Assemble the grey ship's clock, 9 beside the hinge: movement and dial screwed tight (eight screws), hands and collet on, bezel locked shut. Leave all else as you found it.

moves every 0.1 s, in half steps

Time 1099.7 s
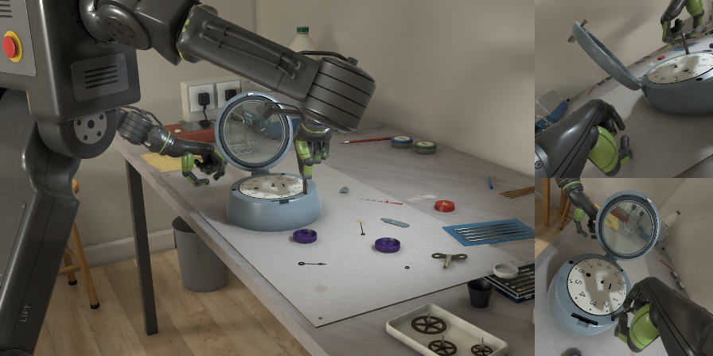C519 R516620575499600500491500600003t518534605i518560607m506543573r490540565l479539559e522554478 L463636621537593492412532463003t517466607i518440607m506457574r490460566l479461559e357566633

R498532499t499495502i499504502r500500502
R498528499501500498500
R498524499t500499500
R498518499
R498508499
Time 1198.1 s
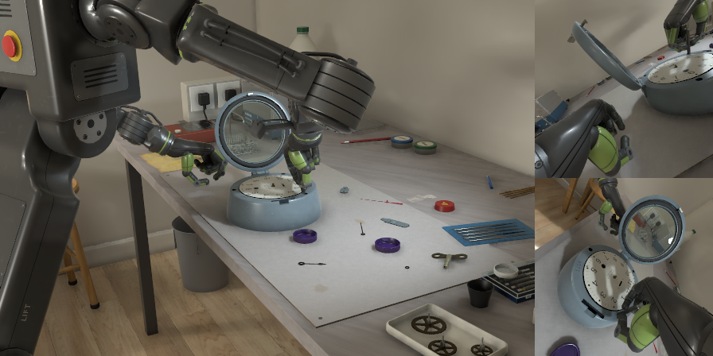C519 R514623574517599502473503596000t518534607i519556609m506544574r490540566l479539560e522555478 L463636621537593492413532463003t517466607i518440607m506457574r490460566l479461559e357566633

Rt500503500i501495499
Rt500500499i500498498
Rt500502497i500497497m500500498r500500498l500501498
Rt501505496i501494496m500500497r500500497l500500497
Rt501507497m500500497l501500497
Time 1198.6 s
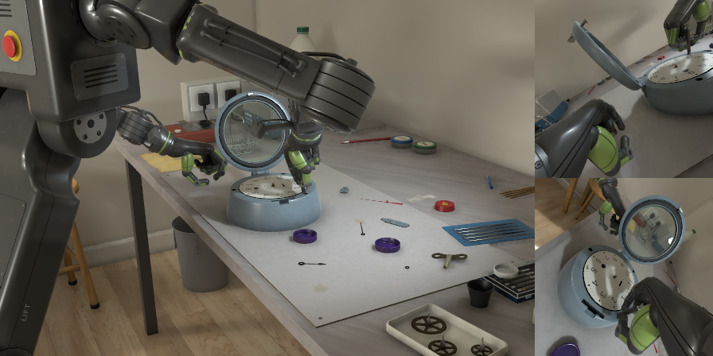C519 R514623574517599502473503596000t518535606i519553608m506544573r490541564l479539558e522555478 L463636621537593492412532463003t517466607i518440607m506457574r490460566l479461559e357566633

Rt500503499i500496498m500500497r500500497l501500497
R498498499t500502499i500498498m500500497r500500497
Rm500500497r500500497l500500498
Rm500500497r500500497l500500498
Ri500497499m500500497l500501498
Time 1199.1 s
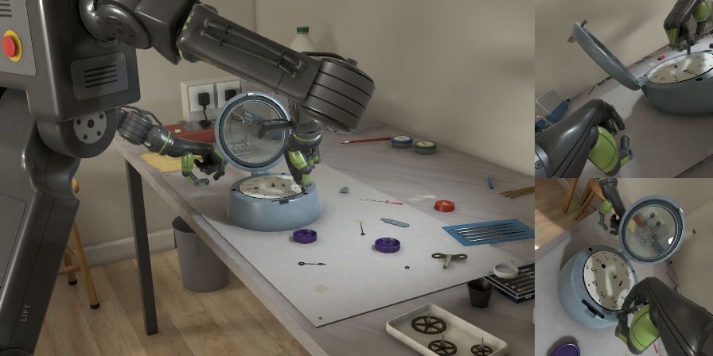C519 R514623574517599502472503596000t518535606i519554607m506544568r490540560l479539554e522555478 L463636621537593492413532463003t517466607i518440607m506457574r490460566l479461559e357566633

Rt501503498i501496498m500500497r500501498
Rt501504498i501495498m500500497l500501499
Rt500504498r499501498l500501499
Rt500505498i501494497m500501498l500501498
Rr500501498
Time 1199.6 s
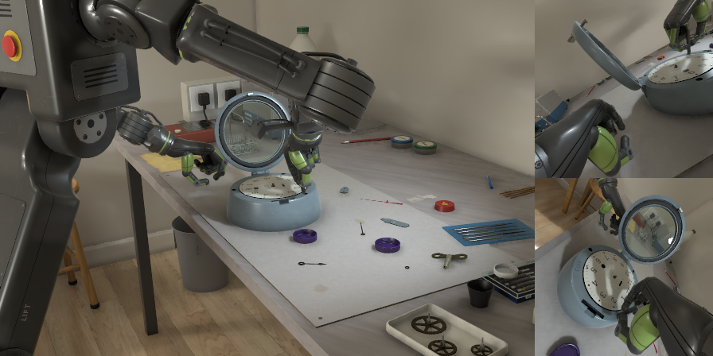C519 R514623575517599502472503596000t518535606i519553608m506544564r490541557l479541552e522555479 L463636621537593492413532463003t517466607i518440607m506457574r490460566l479461559e357566633

R501496498499500509500t500508497i501492496
R508492498497500522500t501508496r500502499
R512484501497500527500t500505498i501494497m500500499
R508472503498500518500t501506497
R502464501499500509500t501507497i502492496
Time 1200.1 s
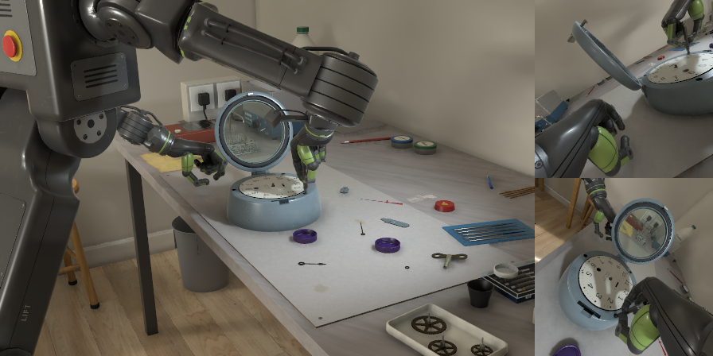C519 R516620575501600500472500596000t518535606i519553608m506545563r490543556l478541551e523553479 L463636621537593492412532463003t517466607i518440607m506457574r490460566l479461559e357566633

R498462499t501508496i502491495
R498462499
R498460499t501507496i499493495
R498470499t501508496i498492494
R498484499
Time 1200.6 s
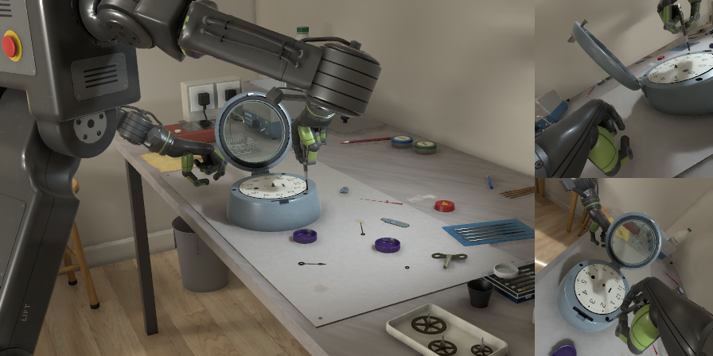C519 R516611575500600500472500596000t517535606i521553608m506545562r490543556l478541551e524549478 L463636621537593492413532463003t517466607i518440607m506457574r490460566l479461559e357566633

Rt501505498i499495496l500501500
Rt502505498i496496497
Rt501504499i498497499
Rt501506498i500495498
Rt501508497i500494497
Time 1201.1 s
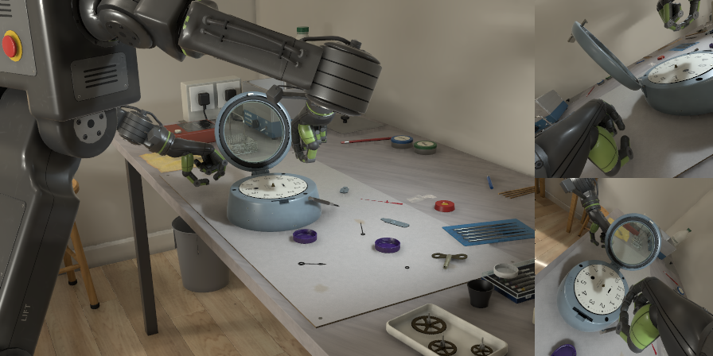C519 R516610574500600500472500596000t517538605i520549606m506545562r490543556l478542551e524549478 L463636621537593492412532463003t517466607i518440607m506457574r490460566l479461559e357566633

Rt501509495i501493495
Rt502511495i501492495
Rt502512494i501491494
hold
Rt502507496i501495496m500501498r499501498l500501498
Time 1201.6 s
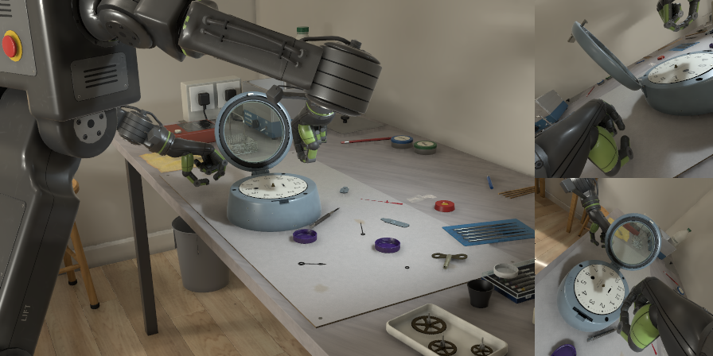C519 R516610574500600500472500596000t516540606i520549607m506545562r490543556l478542551e524549478 L463636621537593492413532463003t517466607i518440607m506457574r490460566l479461559e357566633

Rt501501499i500500499
Rt501500499m500500501r500499500l500499501
Ri501500500m500499504r500498503l501498503
Rt502501500i500501501m500500502r500499502l500499501
Rt514507502i498512509m500497512r500500503l500499501
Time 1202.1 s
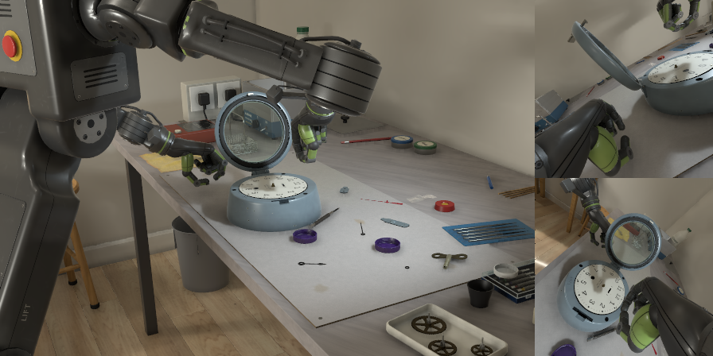C519 R516610574500600500472500596000t517539605i520551607m506545564r490542557l478541551e524549478 L463636621537593492412532463003t517466607i518440607m506457574r490460566l479461559e357566633

Rt534521498i498551513m498508542r500497525l502496507
Rt541535487i503573501m497552560r497523557l499504537
Rt530545475i508572481m498600532r492578553l489542551
Rt507545469i509543476m500597494r493600515l477579526
Rt491532477l484575495
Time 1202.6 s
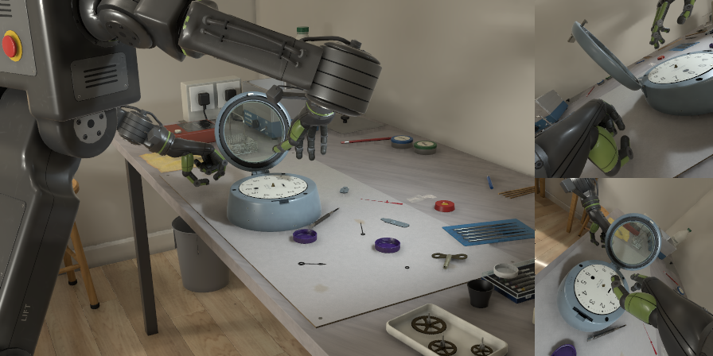C519 R516610574500600500472500596034t566588585i525639602m504635618r483612619l465581605e524549478 L463636621537593492412532463003t517466607i518440607m506457574r490460566l479461559e357566633

Rt495513489i502501499m501510493r500527484l493538484
Rt496501503i501494506m500486510r500506495l499509492
Rt497491512i502483514m500433519r502467516l501488508
Rt488484517i502479516m501400484r505415506l510447514
Rt479480514i502479513m501416449r507404462l518422485
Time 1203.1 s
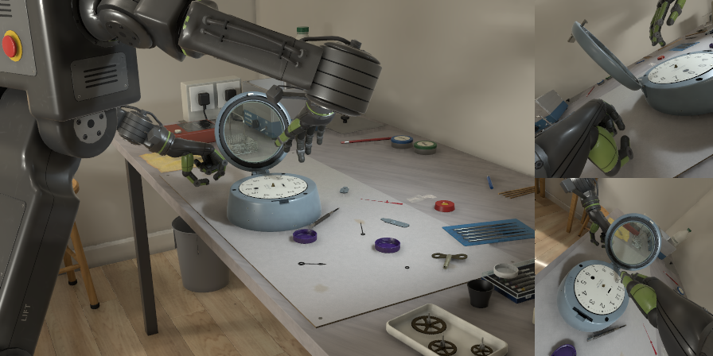C519 R516610575500600500472500596000t553593587i528626613m504577623r485596621l462598601e524549478 L463636621537593492413532463003t517466607i518440607m506457574r490460566l479461559e357566633

Rt480487508i501485508m501463442r505441438l515438456
Rt488492503i500490504l511476455
Rt496497501r500501483
Rt499497501m500500497l501501494
R508502496
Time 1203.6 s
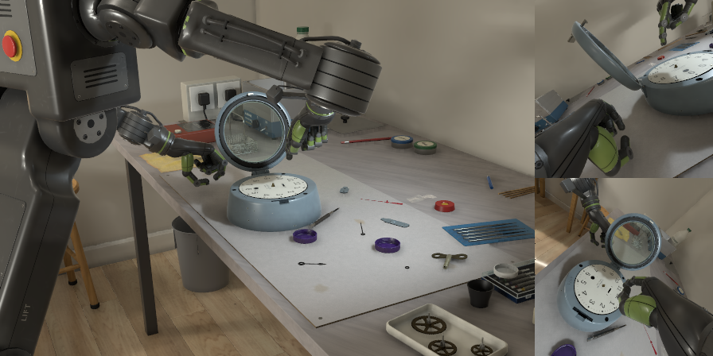C519 R516610574500600500472500596000t533579594i529610621m505540565r490537559l478537556e524549478 L463636621537593492412532463003t517466607i518440607m506457574r490460566l479461559e357566633

R539516485t500499500
R567528472l500500499
R578534470
R568538473
R543542483
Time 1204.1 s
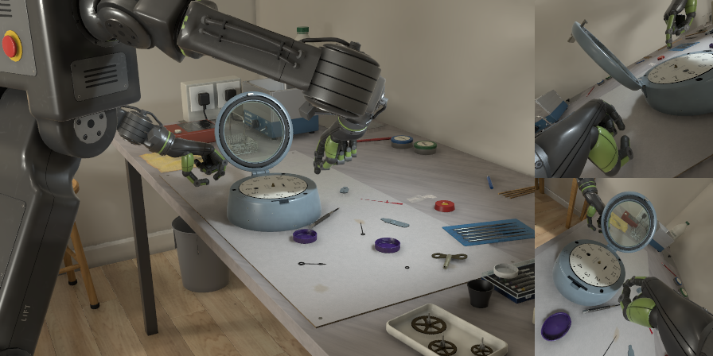C519 R532618568500600500472500596000t533578595i529610621m505540564r490537559l478537554e524550476 L463636621537593492412532463003t517466607i518440607m506457574r490460566l479461559e357566633

R517546492
R504546498
R497546501
R496546499
R494540501
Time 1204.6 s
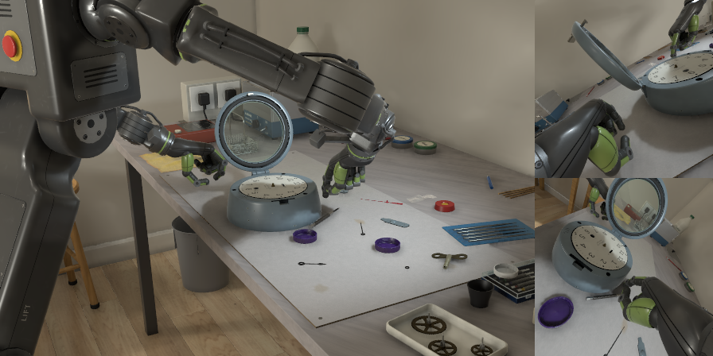C519 R534632568500600500472500596000t533578595i529610621m505540564r490537559l478537554e522556479 L463636621537593492413532463003t517466607i518440607m506457574r490460566l479461559e357566633

R496520499
R497504501501498498500
R498498499
hold
hold
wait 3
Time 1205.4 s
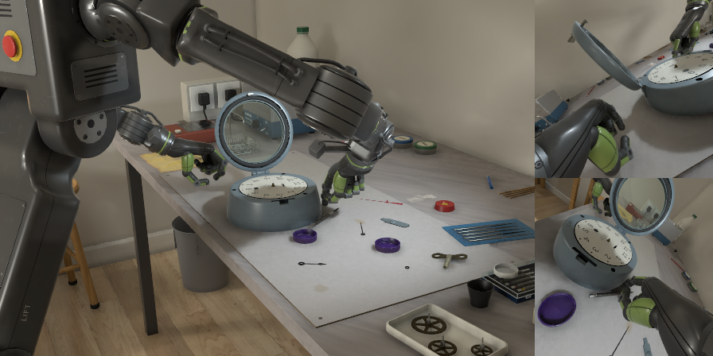C519 R534635568500600500471500596000t533578595i529610621m505540564r490537559l478537554e521558480 L463636621537593492412532463003t517466607i518440607m506457574r490460566l479461559e357566633

R499506502
R499516502
R499518502
R499512502
R498510499
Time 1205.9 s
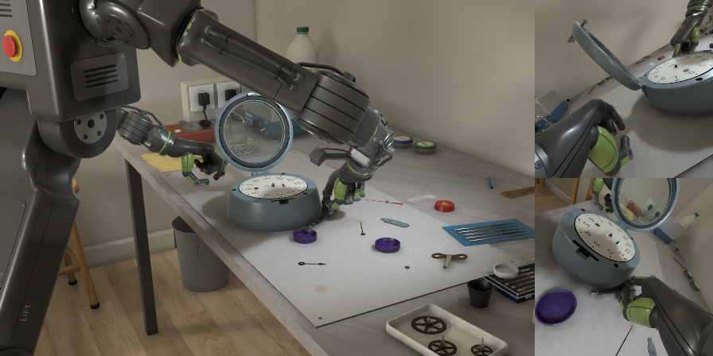C519 R535639568500600500471500596000t533578595i529610621m505540564r490537559l478537554e521560481 L463636621537593492412532463003t517466607i518440607m506457574r490460566l479461559e357566633

R498508499
R497504501
hold
hold
R498498492i500499501
R501498484
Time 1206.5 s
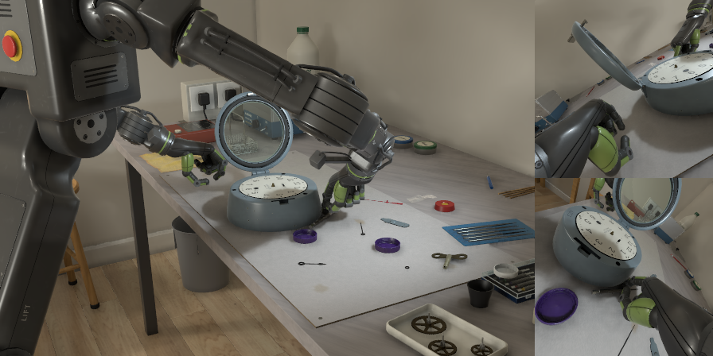C519 R535640568500600500471500596000t533578595i529610621m505540564r490537559l478537554e520560481 L463636621537593492412532463003t517466607i518440607m506457574r490460566l479461559e357566633

R502496479i500500501
R502498479
R499498480
R496498481i500501499
R497498479
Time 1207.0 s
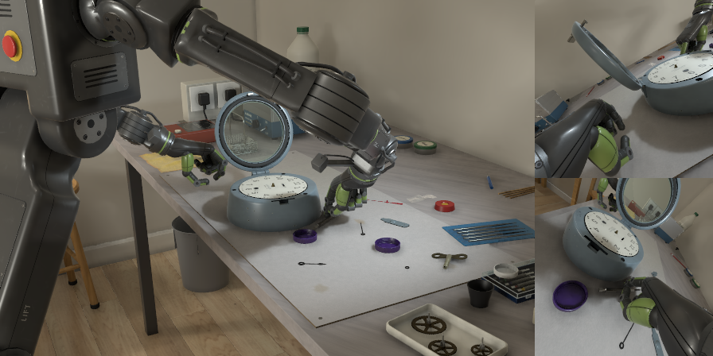C519 R535640562500600500471500596000t533578595i529611622m505540564r490537559l478537554e520559477 L463636621537593492412532463003t517466607i518440607m506457574r490460566l479461559e357566633

R499498480
R499498483i500498500
R501498481
R505496482
R507496486i500499501
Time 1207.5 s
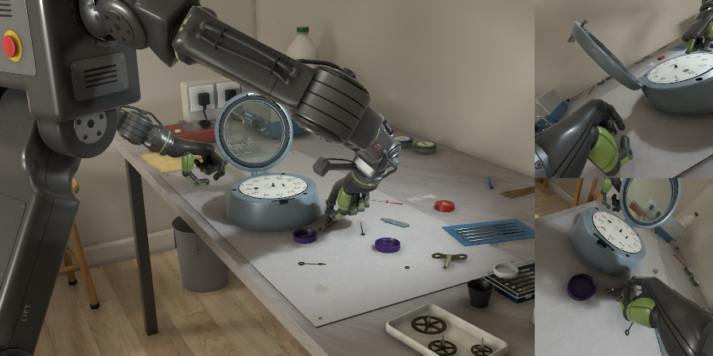C519 R536640557500600500471500596000t533578595i529610621m505540564r490537559l478537554e520557474 L463636621537593492412532463003t517466607i518440607m506457574r490460566l479461559e357566633

R504498491i500500501e504492501
hold
hold
hold
Ri500500499
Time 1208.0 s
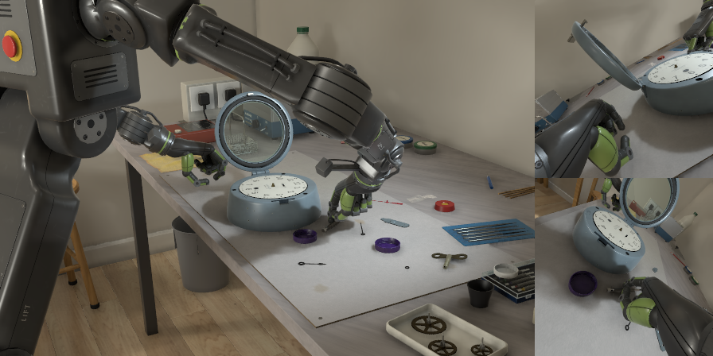C519 R537640556500600500471500596000t533578595i529610622m505540564r490537559l478537554e520556473 L463636621537593492412532463003t517466607i518440607m506457574r490460566l479461559e357566633

hold
Ri499500500
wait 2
R504498493i500499500
R511498488
R513498484
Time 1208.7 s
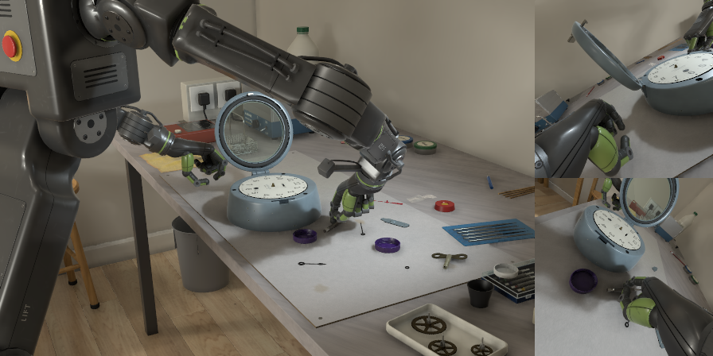C519 R538640555500600500471500596000t533578595i528610621m505540564r490537559l478537554e520556473 L463636621537593492412532463003t517466607i518440607m506457574r490460566l479461559e357566633

R512496486
R506490492
R501478496
R499448497
R502422497
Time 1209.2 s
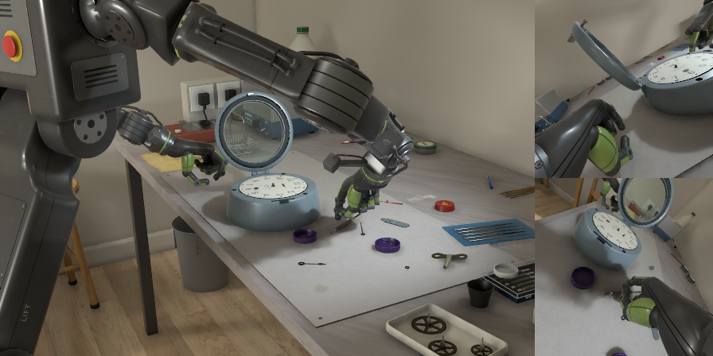C519 R540635553500600500471500596000t533578595i529610621m505540564r490537559l478537554e521552470 L463636621537593492412531463003t517466607i518440607m506457574r490460566l479461559e357566633

R504410498
R502416497
R502446497
hold
hold
